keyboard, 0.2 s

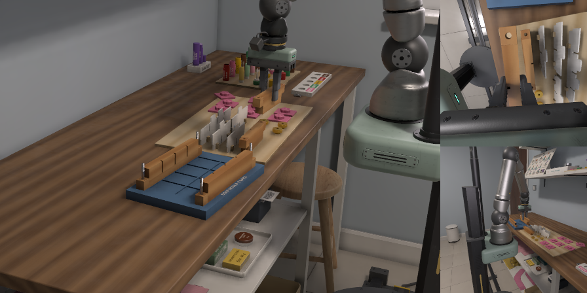R 141 486 1646, 0 100 0, -90 0 44, 19. Base. Camera 639, 1 36 93, 100 -4 0

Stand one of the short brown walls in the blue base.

> a23 r15 s24 e18 x19
